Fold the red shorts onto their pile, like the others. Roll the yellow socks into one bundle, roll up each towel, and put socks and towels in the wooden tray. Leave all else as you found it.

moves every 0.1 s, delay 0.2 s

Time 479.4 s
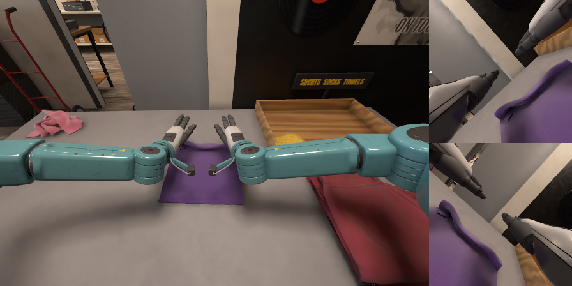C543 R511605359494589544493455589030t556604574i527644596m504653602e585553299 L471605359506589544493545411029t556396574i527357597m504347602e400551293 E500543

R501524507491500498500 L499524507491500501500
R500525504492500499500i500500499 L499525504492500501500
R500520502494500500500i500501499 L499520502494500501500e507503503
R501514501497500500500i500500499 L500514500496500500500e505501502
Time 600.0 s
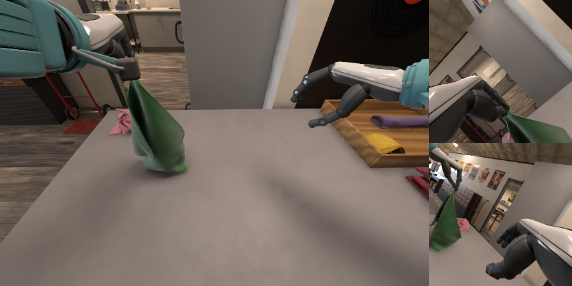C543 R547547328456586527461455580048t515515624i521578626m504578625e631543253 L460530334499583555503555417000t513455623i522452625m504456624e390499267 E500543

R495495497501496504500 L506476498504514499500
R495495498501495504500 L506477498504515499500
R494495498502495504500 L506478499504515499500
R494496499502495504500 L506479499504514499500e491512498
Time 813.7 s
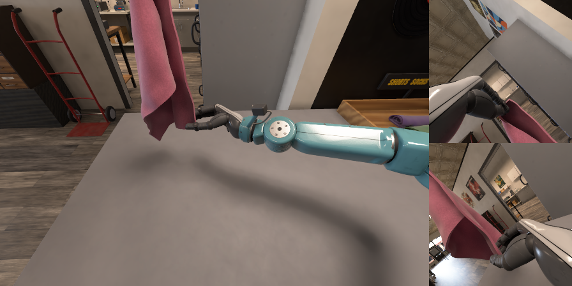C543 R483566341403514481480499598010t516535625i521560626m504559626e597551293 L471488345498571571502571430000t511453623i521456623m501448626e407506287 E500543

Rt500505500i500494500m500494500
Rt500505500i500494500m500494500
Rt499507499i500493499m500494499
Rt500508499i500492498m500494499
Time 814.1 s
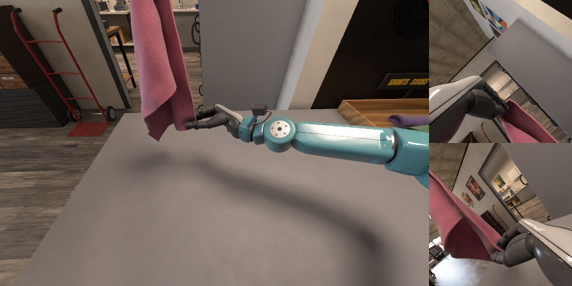C543 R483566341403514481480499598001t516538625i521555626m504553626e597551293 L471488345498571571502571430000t511453623i521456623m501448626e407506287 E500543

Rt500510497i499492497m500496498
Rt502523491i498484494m500492496
Rt504534484i497476489m501488493
Rt504537481i498474487m501487492
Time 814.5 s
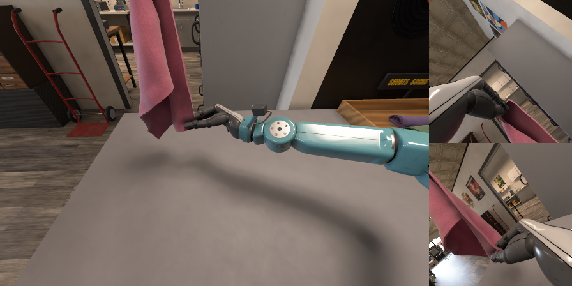C543 R483566341403514481480499598000t515539626i521553626m504550626e597551293 L471489345498571571502571430000t511453623i521456623m501448626e407506287 E500543

hold
Ri497476488
Rt504536482
hold
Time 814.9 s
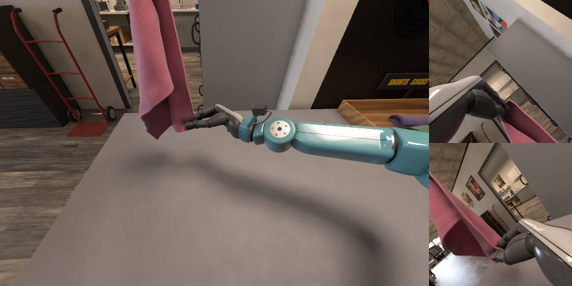C543 R483566341403514481480500598000t515540625i521551626m506549626e597551293 L471488345498571571502571430000t511453623i521456623m501448626e407506287 E500543

hold
Rm498488493
hold
hold
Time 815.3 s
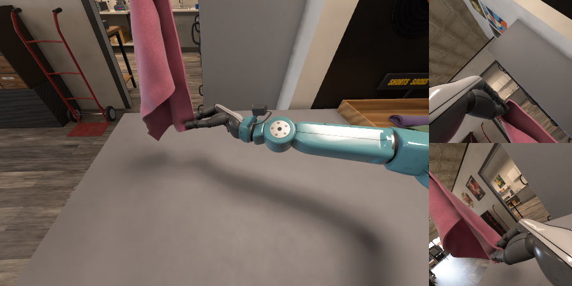C543 R483566341403514481480500598000t516540626i522551626m507549626e597551293 L471488345498571571502571430000t511453623i521456623m501448626e407506287 E500543

hold
hold
hold
hold
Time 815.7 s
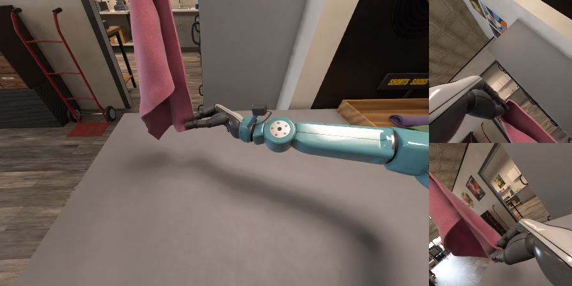C543 R483566341403514481480500598000t516539626i522551626m507549626e597551293 L471488345498571571502571430000t511453623i521456623m501448626e407506287 E500543

hold
hold
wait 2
Re499493501
hold
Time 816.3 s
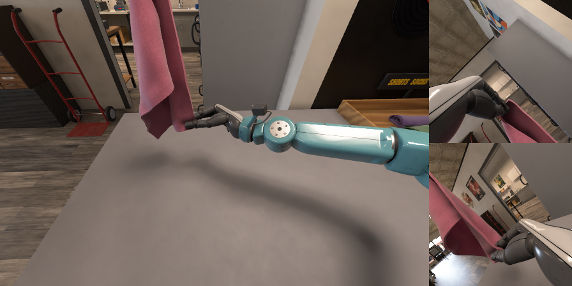C543 R483566341403514481480500598000t516539626i522551626m507549626e597551293 L471488345498571571502571430000t511453623i521456623m501448626e407506287 E500543

Re498488503
R500500500e498485503
Re497482503
Re495479503
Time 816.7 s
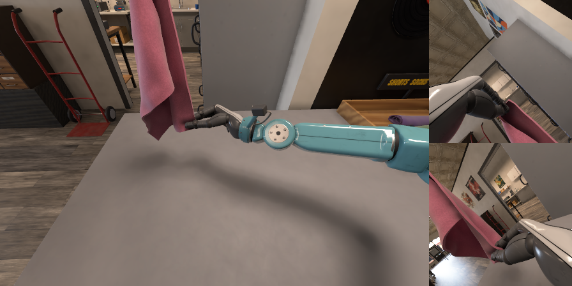C543 R483566341403514481480499598000t516539626i522551626m507549626e597548294 L471489346498570571502571430000t511453623i521456623m501448626e407506287 E500543

Re493476504
Re490473504
R503498500500500499500e494475501 L497501500
R508494499502500496500e502481497 L493502499499502500500
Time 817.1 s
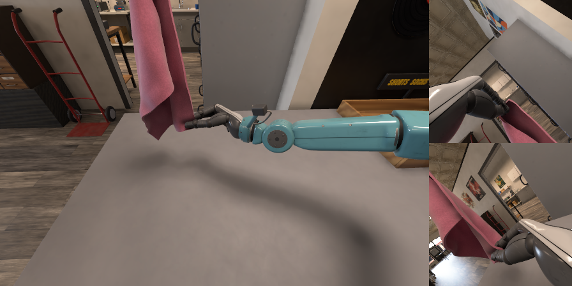C543 R483566341403514481480499598000t516539626i522551626m507549626e594536296 L471489345498571571502571430000t511453623i521456623m501448626e407506287 E500543

R515491498504500493500e511484492 L488504499499504499500
R521487498506500491500e517481487 L483507500499505498500
R523484497507499490500e518477484 L481507500498505498500
R523484496507499489500e517477483 L481508499498505498500
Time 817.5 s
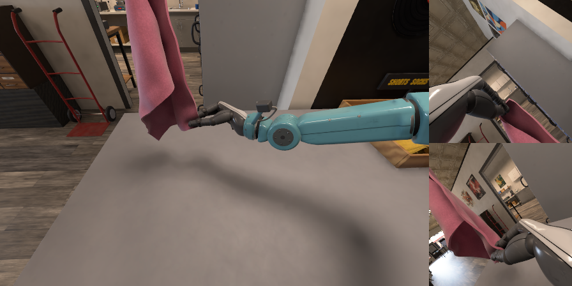C543 R488563341404521481480497598000t516540626i522551626m507549626e598528292 L467490345501571570500570429000t511453623i521456623m501448626e401509285 E500543

R523483496507500489500e517481483 L483509499498505498500
R523482496507500489500 L484511500498506498500
R522480496508500489500 L486511499498506499500
R521481496508500488500 L488512500498505498500
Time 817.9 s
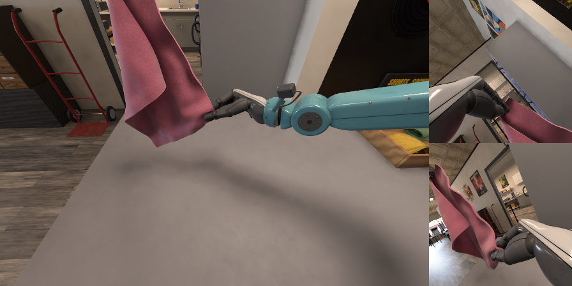C543 R497558340408536484479491597000t516540626i522551626m507549626e603521287 L460494345508573568497568427000t511453623i521456623m501448626e394514283 E500543

R519480495508501488500 L491513500498505498500
R518479495508501489500 L493513499498505498500
R516479495509501489500e508483480 L494514499498505498500
R517480496508502489500e507486481 L496515500498505498500
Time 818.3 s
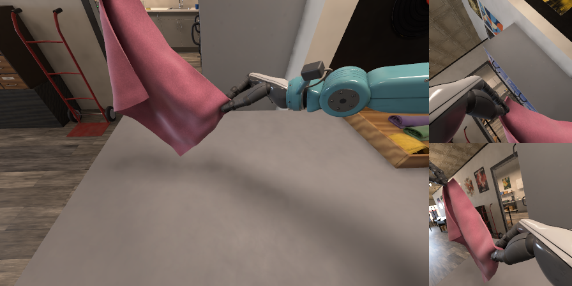C543 R507551339416553490478483596000t516540626i522551626m507549626e609513278 L456499345515574565493567426000t511453623i521456623m501448626e387521279 E500543

R515479495508503489500e508490482 L496516500498504498500
R515478495508504489500e509495484 L495516499498504498500
R514479495508504489500e509498486 L496517498498504498500
R513479495508504489500e508499488 L496518499498504498500
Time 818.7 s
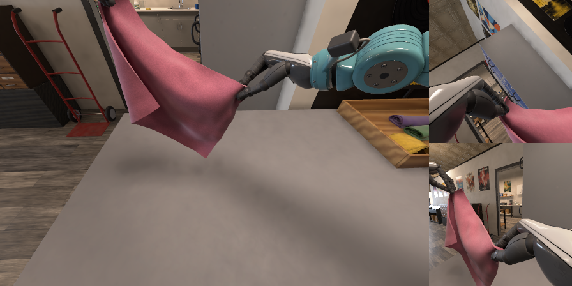C543 R515542337426567500477474594000t516540626i522551626m507549626e613507270 L454505344522575562489565425000t511453623i521456623m501448626e383526276 E500543

R513479496509504489500e506498489 L497518500498504498500
R512479495509504490500e505499491 L497518500498504498500
R511478495509504490500e504500493 L498520500498505499500
R510478496509504490500e503499494 L498520500498506499500
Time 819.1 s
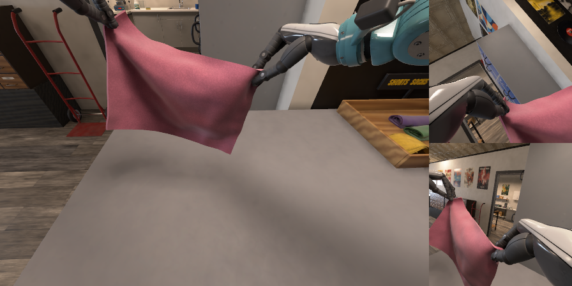C543 R522532335440578516478465591000t516540626i522551626m507549626e617506263 L452514344529576558486563424000t511453623i521456623m501448626e377532271 E500543

R510478496509503490500e502499495 L501521501498506499500
R509477496510503491500e502500496 L504522501498506499500
R509477496510503491500e501500498 L509522501498506499500
R508478496510503491500e501500499 L514522502498507499500
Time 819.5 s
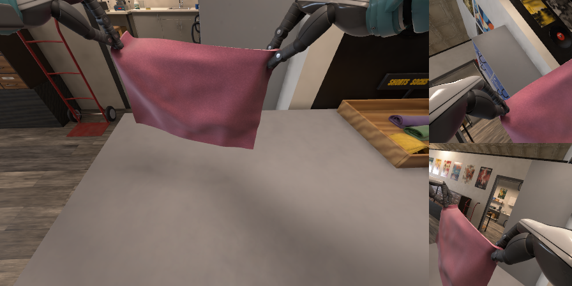C543 R527522334453583530478456587000t516540626i522551626m507549626e618505261 L453523344535577553481561423000t511453623i521456623m501447626e375537268 E500543

R507479497509503492500e500500500 L518521503498507499500
R506481497508503494500e500501501 L519520503498506499500
R505483497508503494500 L520519503498506499500
R505484497508502494500e499498499 L521518502499506500500
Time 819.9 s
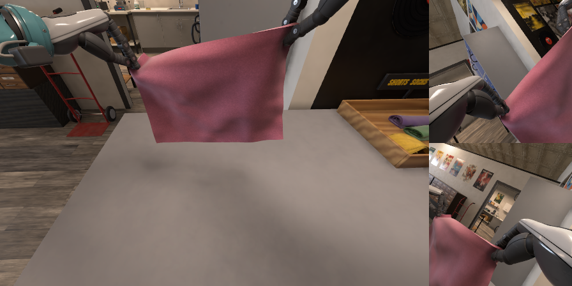C543 R531513333465583544476447581000t516540626i522551626m507549626e618506261 L459532344541578547474559424000t511453623i521456623m501447626e376540270 E500543

R504484497508502495500e499501502 L522518502499506500500
R503485498507502496500e500501502 L523517503499506500500
R502487499506501496500 L520515503499505500500
R502490499505501497500 L514511502499503500500
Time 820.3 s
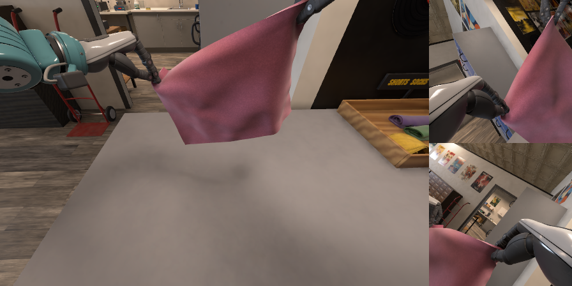C543 R533506332472580553474440576000t516540625i522551626m507549626e618505261 L467539345544579542468558425000t511452623i521456623m501447626e379543274 E500543

R501494499504501498500 L508507501499502499500
R500497499
L501501500
hold
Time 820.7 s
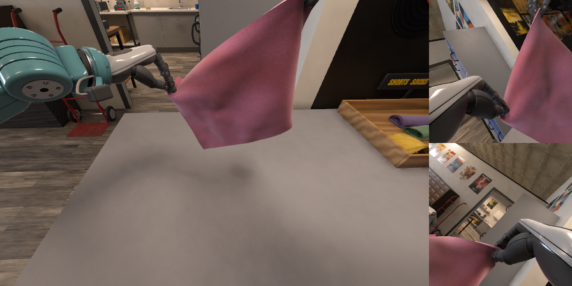C543 R534502332477577560472436572000t516540625i522551626m507549626e617504261 L474544346547579538465557426000t511452623i521456623m501447626e382545278 E500543

L500500500
hold
hold
hold
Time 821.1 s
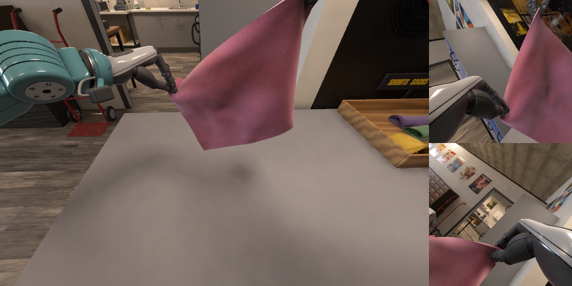C543 R534502332477577560472436571000t516540625i522551626m507549626e617504261 L474544346547579538465557426000t511452623i521456623m501447626e382546278 E500543

hold
hold
hold
hold
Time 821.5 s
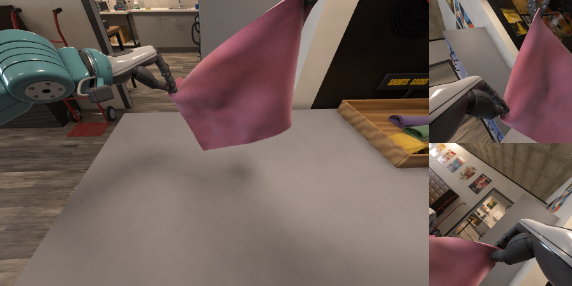C543 R534502332477577560472436571000t516540625i522551626m507549626e617504261 L474544346547579538465557426000t511452623i521456623m501447626e382546278 E500543

hold
hold
hold
hold
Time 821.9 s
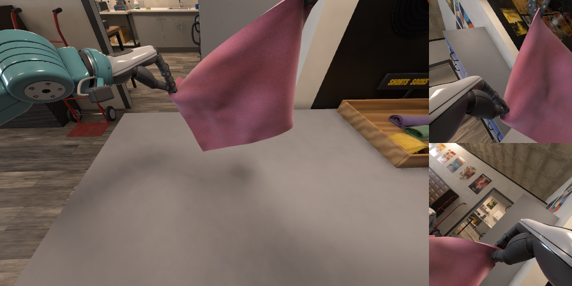C543 R534502332477577560472436571000t516540625i522551626m507549626e617504261 L474544346547579538465557426000t511452623i521456623m501447626e382546278 E500543

hold
hold
hold
hold
